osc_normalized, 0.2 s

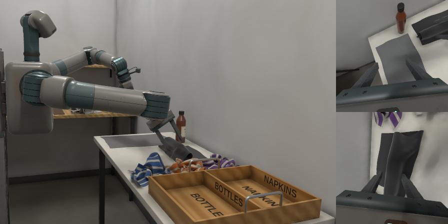R 688 -113 45, 54 -2 -84, -84 2 -54, 70. L 593 184 180, 43 -1 -90, -25 -96 -11, 100. Base. Camera 32 -1506 445, 40 90 -16, 92 -40 4

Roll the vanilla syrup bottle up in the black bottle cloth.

[0.011, -0.001, -0.017, 0.000, 0.000, 0.000, -0.09, 0.000, 0.000, 0.000, 0.000, 0.000, 0.000, -0.56, 0.000, 0.000, 0.000]
